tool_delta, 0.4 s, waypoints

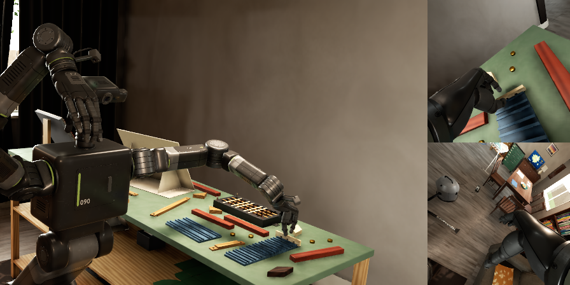R -284 210 1089, 0 100 0, 73 0 -68, 96, tips 15 -12 123, 21 106 124, 4 106 125, -13 107 122, -28 104 102. L 335 663 1755, 5 100 5, -70 7 -71, 8, tips 15 -30 124, 15 -63 126, 6 -43 74, -10 -41 66, -21 -39 60. Base. Camera 1572, 1 19 98, 100 -7 0

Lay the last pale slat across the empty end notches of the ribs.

R500499500500500500500t500500500 L500501513500500500501t500500500i500500500m500500500r500500499l500500499 B500500499
